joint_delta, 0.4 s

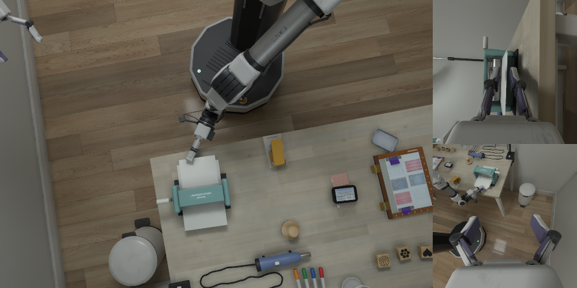R joints 134 34 84 37 -52 68, 640 -342 449, 32 72 -62, 88 -46 -7, 96. L joints 61 -14 62 22 87 87, 619 145 49, 98 15 -8, -7 -7 -99, 20. Torso joints 828. Camera 628 264 1246, -9 -5 -99, -56 83 1

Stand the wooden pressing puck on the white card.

L510486564514551517500
